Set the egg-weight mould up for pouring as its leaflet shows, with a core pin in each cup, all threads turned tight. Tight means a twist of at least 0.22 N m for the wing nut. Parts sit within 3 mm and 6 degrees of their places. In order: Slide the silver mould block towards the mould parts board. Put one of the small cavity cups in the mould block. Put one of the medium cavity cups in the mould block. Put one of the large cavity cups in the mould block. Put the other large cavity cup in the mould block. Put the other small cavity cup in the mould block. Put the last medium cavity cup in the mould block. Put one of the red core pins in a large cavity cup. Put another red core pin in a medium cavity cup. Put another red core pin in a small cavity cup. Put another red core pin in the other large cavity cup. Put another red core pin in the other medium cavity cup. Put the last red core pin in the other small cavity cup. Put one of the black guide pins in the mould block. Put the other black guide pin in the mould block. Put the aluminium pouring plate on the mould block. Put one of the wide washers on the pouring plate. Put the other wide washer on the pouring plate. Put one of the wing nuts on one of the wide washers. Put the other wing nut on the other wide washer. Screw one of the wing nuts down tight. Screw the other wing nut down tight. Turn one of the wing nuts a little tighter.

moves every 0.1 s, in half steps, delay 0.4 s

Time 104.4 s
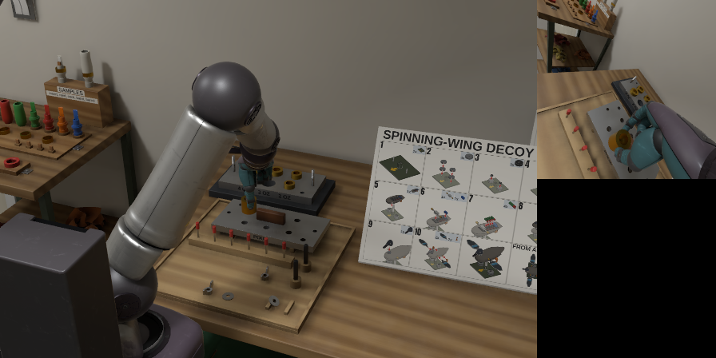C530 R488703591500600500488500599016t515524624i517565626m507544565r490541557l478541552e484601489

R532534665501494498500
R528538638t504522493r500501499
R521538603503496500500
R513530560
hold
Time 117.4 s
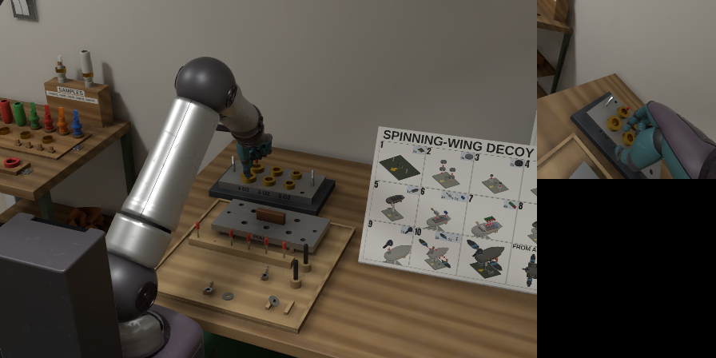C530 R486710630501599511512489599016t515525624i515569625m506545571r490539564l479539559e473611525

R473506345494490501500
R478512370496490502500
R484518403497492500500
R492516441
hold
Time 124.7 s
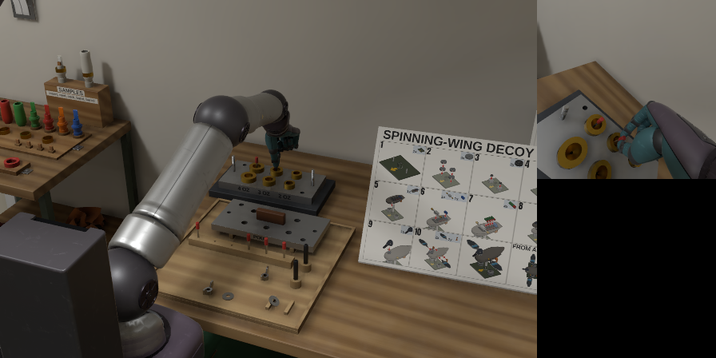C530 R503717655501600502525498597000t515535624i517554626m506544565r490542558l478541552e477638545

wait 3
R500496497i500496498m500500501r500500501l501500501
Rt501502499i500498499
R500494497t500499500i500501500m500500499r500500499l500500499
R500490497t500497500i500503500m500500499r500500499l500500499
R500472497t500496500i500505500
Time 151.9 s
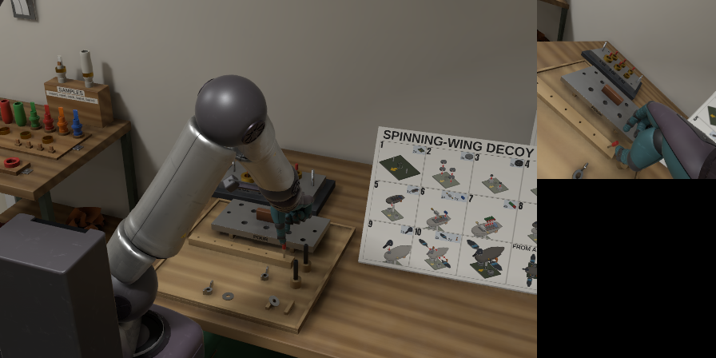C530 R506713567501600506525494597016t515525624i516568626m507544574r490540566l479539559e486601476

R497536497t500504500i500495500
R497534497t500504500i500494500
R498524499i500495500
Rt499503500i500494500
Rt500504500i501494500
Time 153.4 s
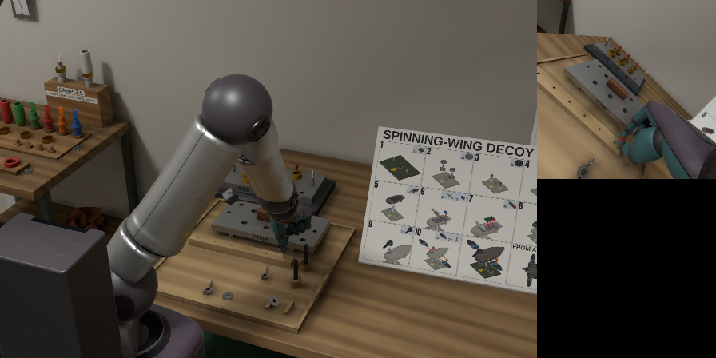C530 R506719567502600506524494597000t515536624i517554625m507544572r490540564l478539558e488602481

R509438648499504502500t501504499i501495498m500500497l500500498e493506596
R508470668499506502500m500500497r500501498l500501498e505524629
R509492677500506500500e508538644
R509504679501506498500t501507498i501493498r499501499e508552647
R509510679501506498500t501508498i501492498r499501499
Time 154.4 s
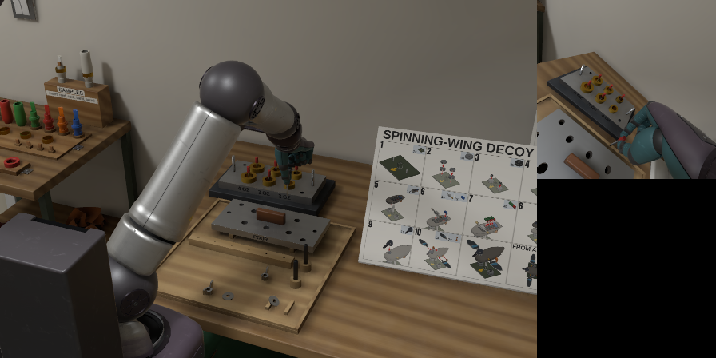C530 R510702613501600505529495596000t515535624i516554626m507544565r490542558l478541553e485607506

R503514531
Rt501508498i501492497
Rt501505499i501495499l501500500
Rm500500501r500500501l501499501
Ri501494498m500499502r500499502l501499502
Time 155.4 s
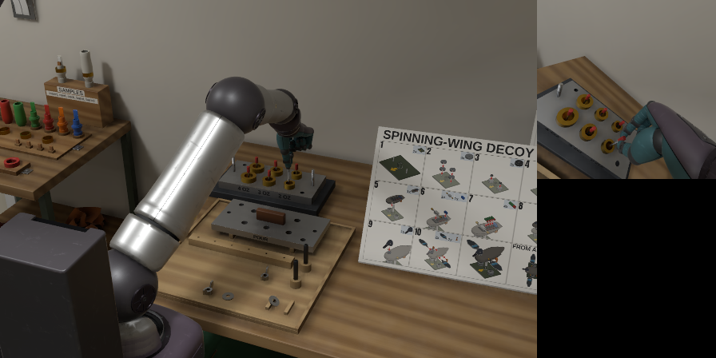C530 R511707638502600505531495595000t515535624i517553626m507544564r490542557l479541552e485622528

R500512497
R498514499
R498514499
R498514499
R500516497
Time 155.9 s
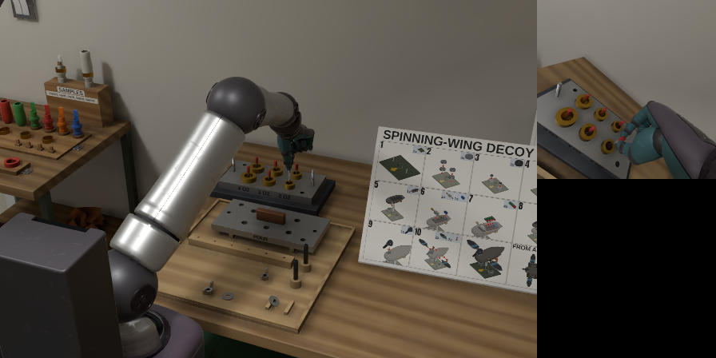C530 R511708637502600507531492595000t515535624i516553626m507544565r490542558l479541553e485622528

R500516497
R500514497
R500514497
R500514497
R500514497
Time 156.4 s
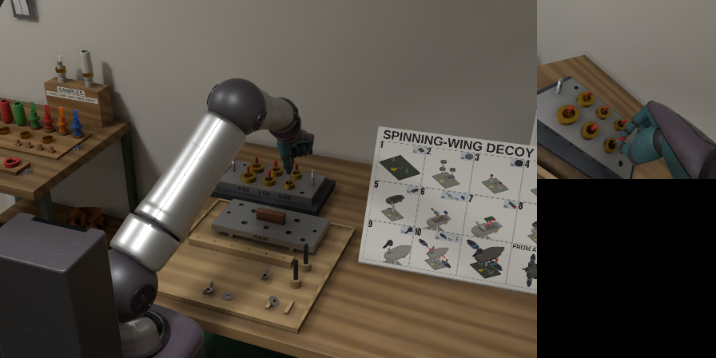C530 R511711638502600507531492595000t515535624i516553626m507544565r490542558l479541553e485623529

R500514497
R498514499
R498512499
hold
hold
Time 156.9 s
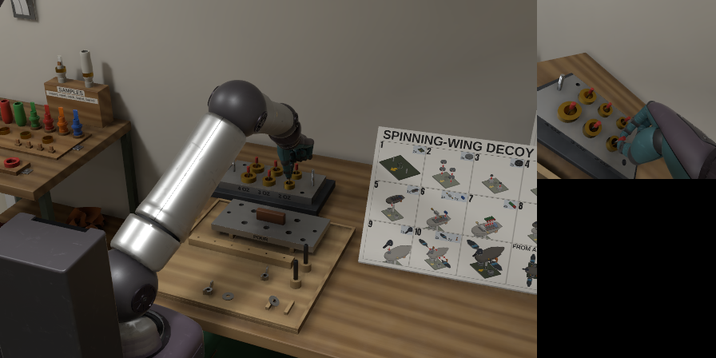C530 R511715637502600507531492595000t515535624i516553626m507544565r490542558l479541553e485624530

hold
Rt500506498i501495498m500500501r500500501l500500501
R501496498t500503499i500498499
Rt500499500i500501500m500500499r500500499l500500499
Rt500497500i500502500m500500499r500500499l500500499
R500492497t500495500i499504500
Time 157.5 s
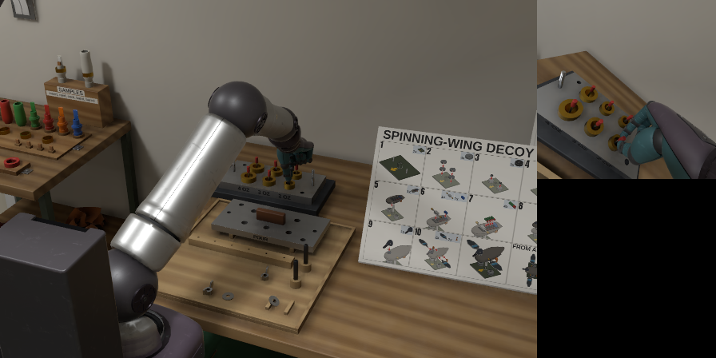C530 R511717637502600507531492595000t515535624i516553626m507544565r490542558l479541553e485625531

R499472492t500489500i499514500m500500502r500500502l500500502
R501452477t500491500m500498504l501499504
R507450435t500495500m500497505r500497504l500499503
R510462388497502500500m500498504r500497504l500500503
R513480350m500500502r500498503l500500502
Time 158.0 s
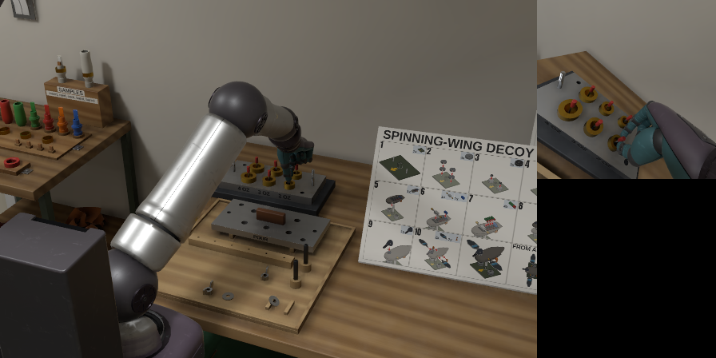C530 R511716638502600507531492595003t515532624i516556626m507544565r490542558l478541552e486625530

R514490330m500500502r500500502
R515498323m500501502r500500502l500500502
R516500321497502500500
R515500320r500501501
R515500320496502502500m499501501r500501501l501499501
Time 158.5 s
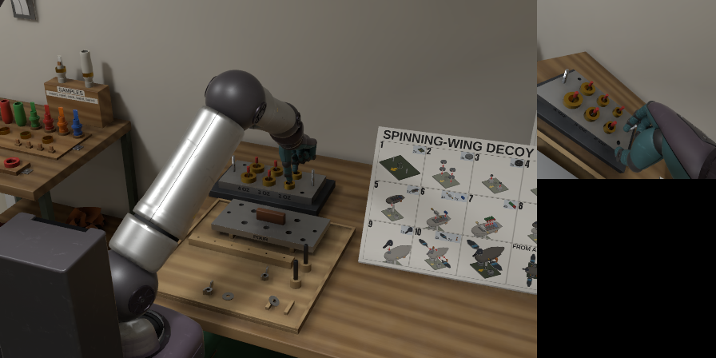C530 R512709624502600507532493594016t515524624i515569626m507541571r490539563l478540557e485615520

R515500323m499501501
R514502330m500501501
R511508358497500500500m500501501
R507516391
R502516434
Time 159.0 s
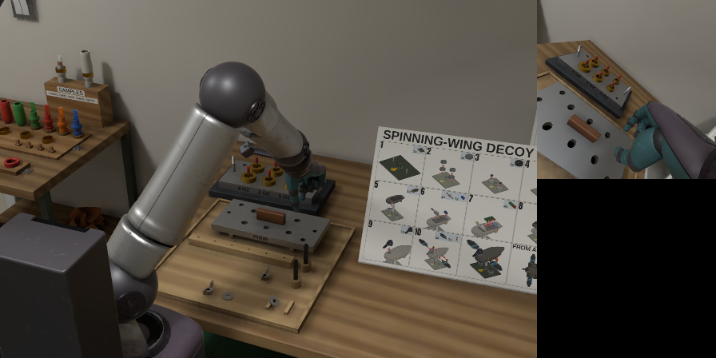C530 R516709590503600506533494594017t515524624i515569626m506542573r490540565l478540559e485603495

R501510467499500502500
R500504487
hold
hold
hold
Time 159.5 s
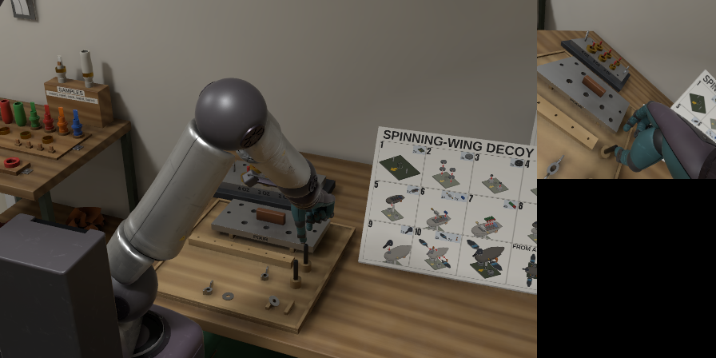C530 R518711564502600504534495594018t515524624i515569626m506544574r490540566l479539560e486601473

R498514496t500505500i500494500
R498530496
R497540497i500493499
R497538497t500504500i501493499
R497526497t500504500
R497514497t500504500i500496500
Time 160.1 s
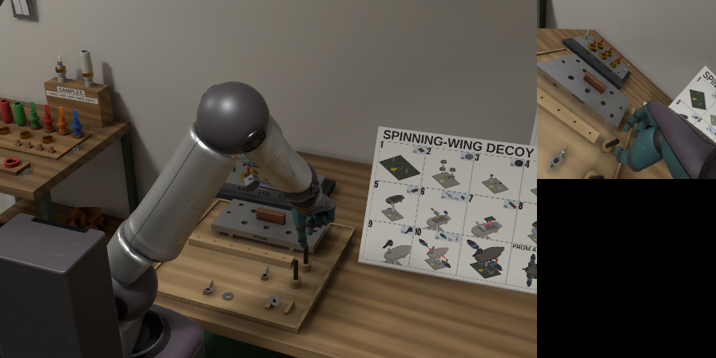C530 R518712562502600504534496594016t515525624i515568626m506544574r490540566l479539560e487602472

Rt500504500i500497500
Rt500504500i500497500
Rt499504500i500496500
Rt500501500i500499500
Rt501504498i501495498m500500499r500501499l500500499
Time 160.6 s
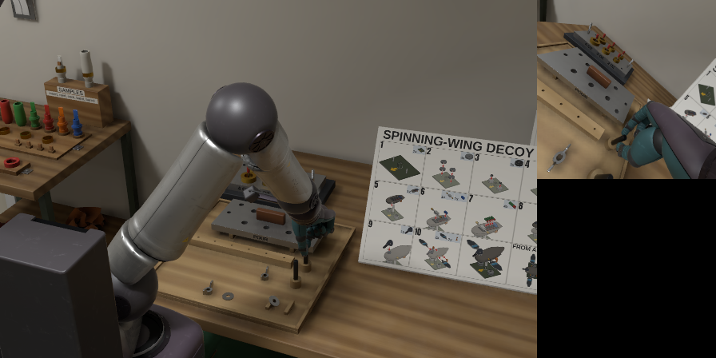C530 R518718562501600504534496594004t515532624i516559625m506544574r490540566l479539560e490604476

Rt501509497i501491497m500500497r500500497l500500497
Rl501500497
R498494499t501510497m500500497r500500497
R500470500i502491496m500500497r500500497l501501498
R498444506m500500497l500500498
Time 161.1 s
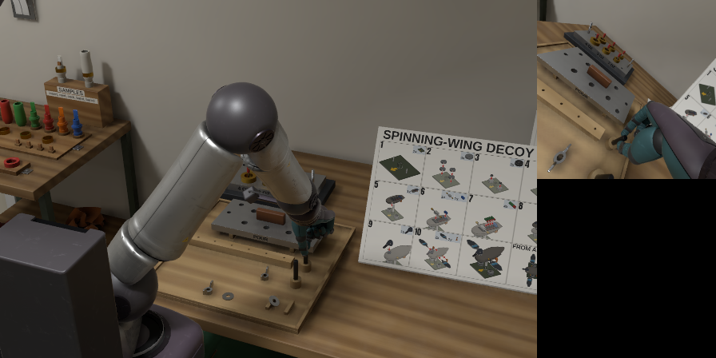C530 R518718562501600504534496594001t515534624i516556625m506544574r490540565l479539559e490604476

R488416537m500500497r500500497l500500498e464476491
R473406574i501491497m500500497l500500498e456472521
R458420616m500500497r500501497l500501498
R448444644
R444470661m500500497l500501498
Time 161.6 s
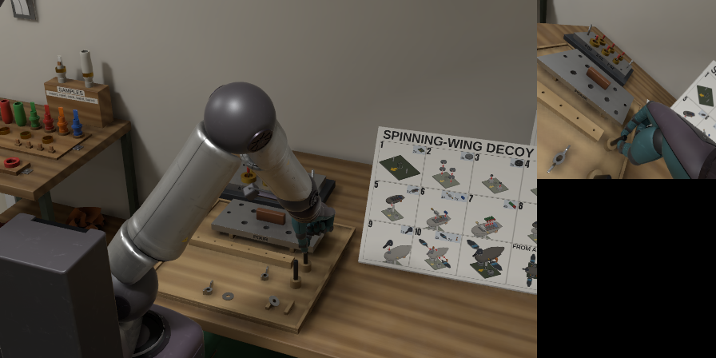C530 R518715562501600504534496594000t515535624i517555625m506544569r490540561l479540555e488603474

R442484667500498500500r499501499
R440492669
R439494670
R439496670m500501499r500501499l500501499
R439496670e482554628
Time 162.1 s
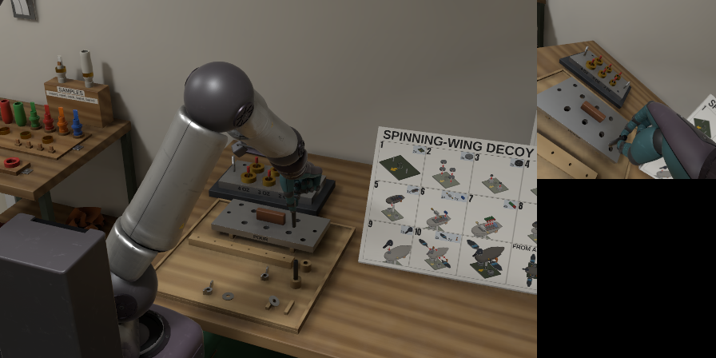C530 R511702583501600504534496594000t515535624i516556625m506544565r491541557l479541552e481599486

R439496670501498498500
R440496669
R440496669
R442498667
R441504664
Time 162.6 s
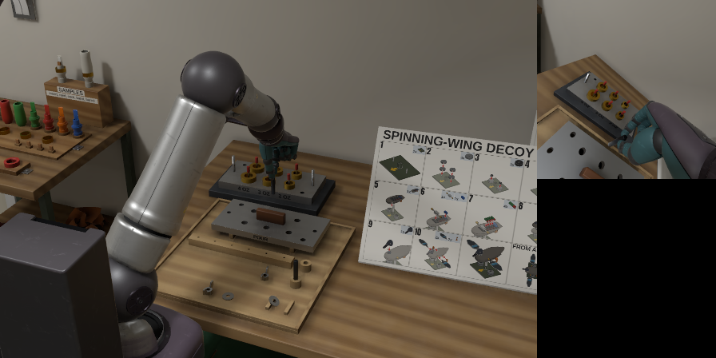C530 R500701616501600503533497594000t515535624i516556625m506545563r490542556l478542551e477605513

R445514657
R456534622501498498500
R471548582
R485544543
hold
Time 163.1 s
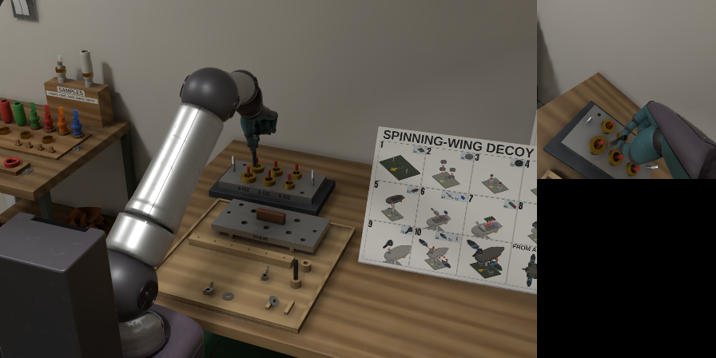C530 R488701650501600503532497595000t515535624i516556625m506545563r490542556l478542551e473623537

hold
R501500498502500501500
hold
hold
hold
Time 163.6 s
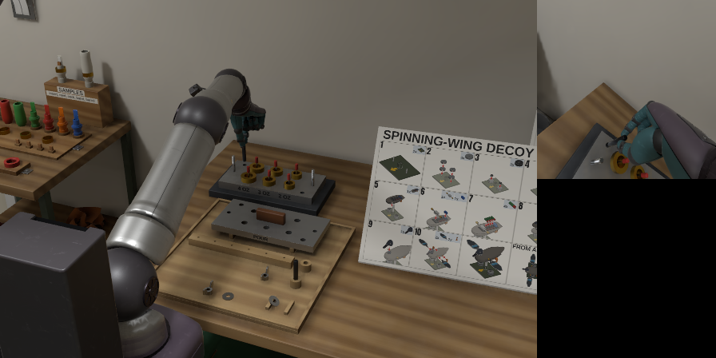C530 R482708667502600503531497595000t515535624i516556625m506545563r490542556l478542551e467641551

R501498496503500503500
R502500494505500504500
R504504495
R504508495
R503512497
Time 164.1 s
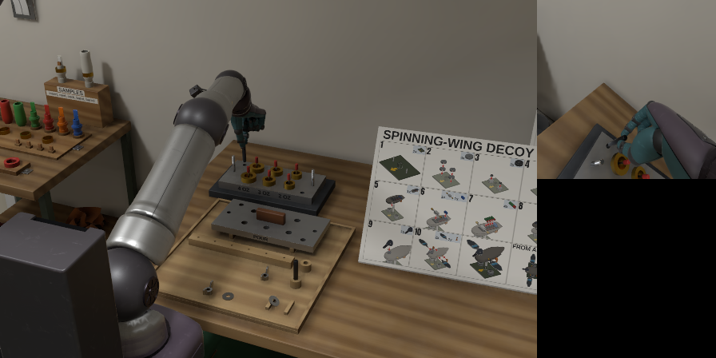C530 R482708667501600504531496595000t515535624i516556625m506545563r490542556l478542551e467641551

R500514497
R500512497
R500512497
R500514497
R501514498
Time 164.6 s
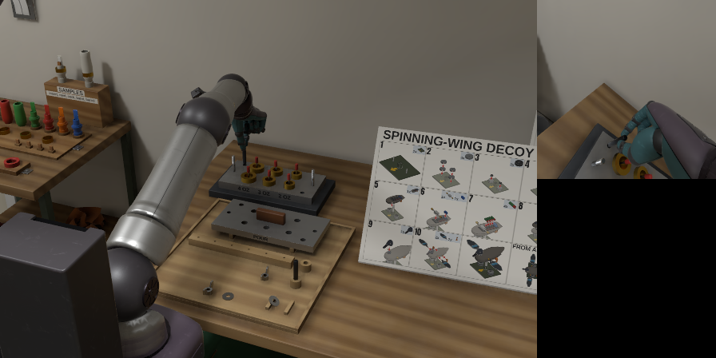C530 R482710667500600505531495595000t515535624i516556625m506545563r490542556l478542551e468641551

R501514498
R503514497
R501512496
R501508496
hold
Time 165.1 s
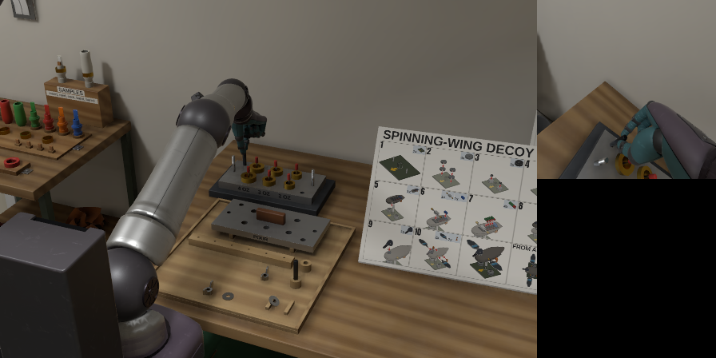C530 R482713667500600505531495595000t515535624i516556625m506545563r490542556l478542551e469642551

hold
hold
Rt501508498i502492497r500501500
Rt500504499i500496499
R500496497t500499500i500501500r500499500
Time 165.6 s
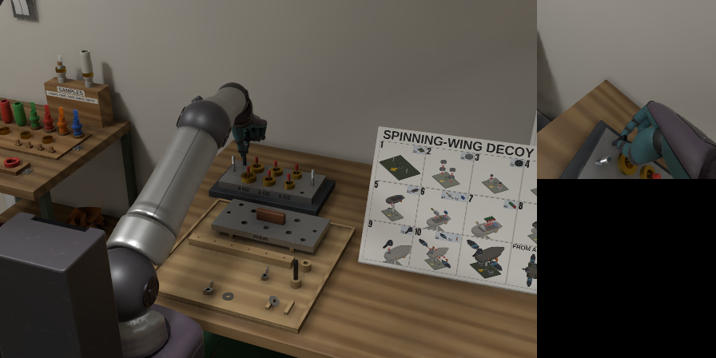C530 R482715667500600505531495595000t515536624i516556625m506545563r490542556l478542551e469643551

R500490497t500498500i499503500r500499500
R501470496t500496500i499504500
R504450485t500489500i499512500m500500502r500499502l500499501
R514450446500502500500t500492500m500499507r500499506l501498505
R524462403500504500500m500499505r500499505l500499504
R533480363500506500500m500499507l500500504e530380408
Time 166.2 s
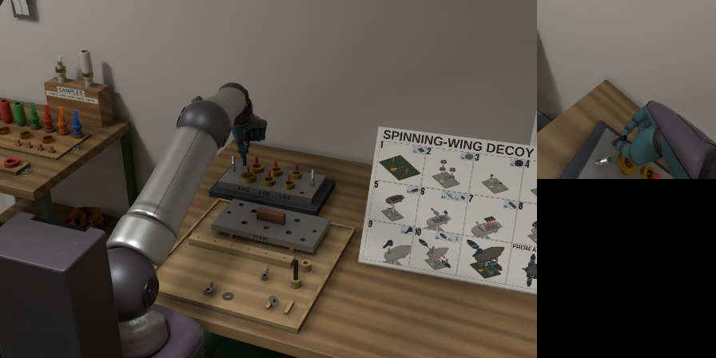C530 R482715667500600505531495595003t515534624i516557625m506545563r490542556l478542551e469642551

R541490341500506500500t500499500m500499505r500500502l500499504e526382397
R542498334499506502500m500500505r500500502
R540502333497506500500r500500502l501499503
R540502333497506500500r500500502
R538504332497506500500r500500502
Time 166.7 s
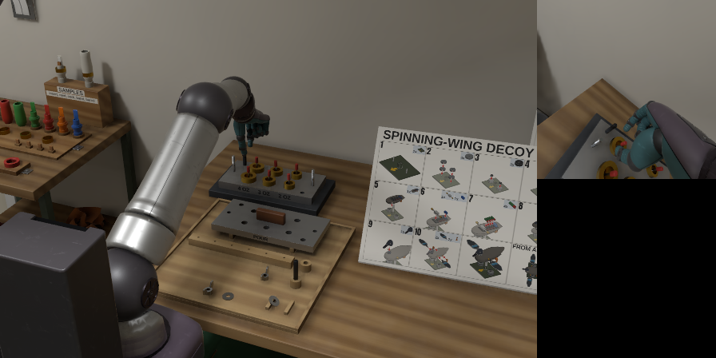C530 R485708656500600506533495594017t515525624i515569625m506544569r490540561l478540555e471628543

R540502333497506500500r500500502
R540502333497506500500
R540502333
R540502333498506499500
R540502333
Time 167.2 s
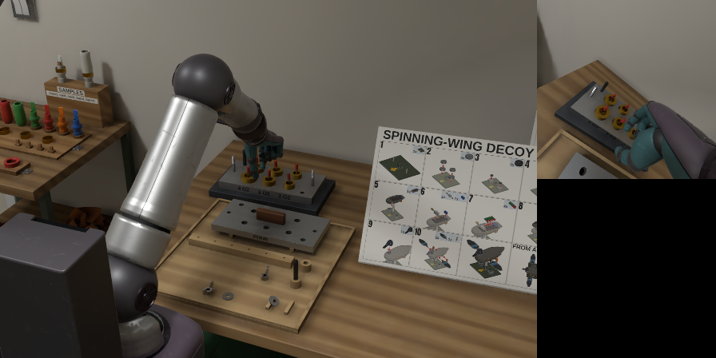C530 R493708625500600506537495593017t515524624i515570625m506544574r490540565l479539559e472609522

R539502335498506499500
R540502336499506502500
R538502339499506502500
R537502346499506502500
R536502350498506499500e506494377
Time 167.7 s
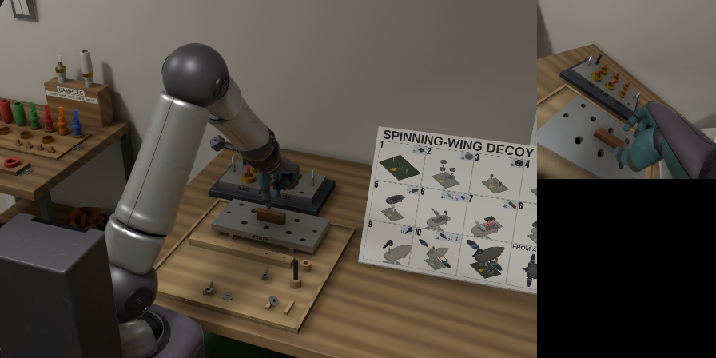C530 R501708592501600505540495591017t515524624i515570625m506544574r490540566l479539559e471598502

R532508371e505500397
R526516397498504499500e507504423
R518518432
R509514464
hold
